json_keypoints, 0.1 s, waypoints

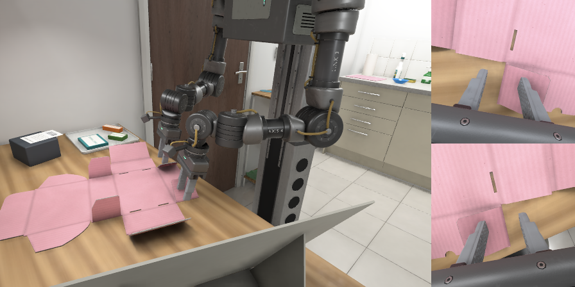R 401 -63 39, 22 4 -97, 1 -100 -4, 45. L 400 168 40, 23 -4 -97, 0 -100 4, 45. Base. Camera 611 764 468, -42 -82 -40, -90 43 6
{"right": {"points": [374.3, -67.4, 156.1, 400.6, -30.4, 40.4, 401.6, -95.3, 38.1]}, "left": {"points": [373.4, 172.3, 156.4, 400.3, 135.0, 40.9, 400.6, 200.0, 38.3]}, "base": [0.0, 0.0, 0.000]}

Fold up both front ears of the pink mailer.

{"right": {"points": [358.6, -92.4, 170.9, 384.9, -74.5, 54.4, 385.4, -101.4, 53.5]}, "left": {"points": [396.6, 209.9, 171.7, 423.3, 173.0, 56.0, 423.4, 238.0, 53.6]}, "base": [-0.1, 0.0, -0.001]}
